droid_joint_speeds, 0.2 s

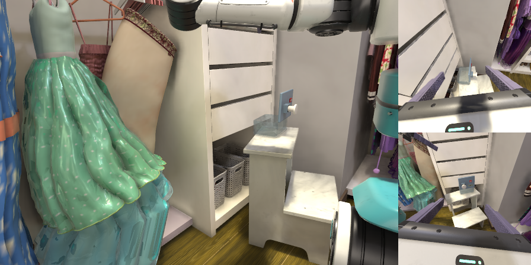R joints 27 48 -18 128 -84 62 -12, 410 -61 822, 23 89 -39, 92 -34 -22, 128. L joints 84 118 -37 140 -82 75 37, 350 417 962, 79 12 -60, 13 -99 -3, 128. Torso joints 121. Camera -553 204 844, 81 52 -28, 52 -85 -5

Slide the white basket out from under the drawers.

[0.00, -0.01, 0.01, 0.00, 0.00, 0.01, 0.01, 0.00, 0.01, -0.01, 0.01, -0.01, 0.00, 0.02, 0.00, 0.00, -0.088]
